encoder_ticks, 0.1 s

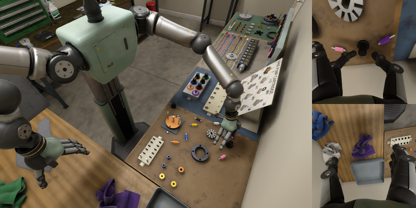R joints 17 131 -13 130 -68 34 36, 325 -457 1264, 0 0 -100, 0 100 0, 126, tips 0 -75 145, 23 74 147, 0 74 147, -23 74 147. L joints 77 21 -98 51 -54 -5 14, 732 168 946, 30 -13 -95, 28 96 -4, 36, tips 0 28 145, 23 -98 133, 0 -26 147, -23 -103 129. Torso joints 895. Base. Camera 696 -380 1789, -42 46 -78, 79 62 -6
2242,3538,1900,3526,1273,2435,2454,126,0,-75,145,23,74,147,0,74,147,-23,74,147,2919,2284,936,2634,1439,1995,2206,36,0,28,145,23,-98,133,0,-26,147,-23,-103,129,895,0,0,2048

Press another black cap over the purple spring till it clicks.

2244,3538,1900,3528,1272,2435,2455,126,0,-75,145,23,74,147,0,74,147,-23,74,147,2915,2242,934,2563,1450,2014,2192,37,0,29,145,23,-102,129,0,-26,147,-23,-103,128,895,0,0,2048
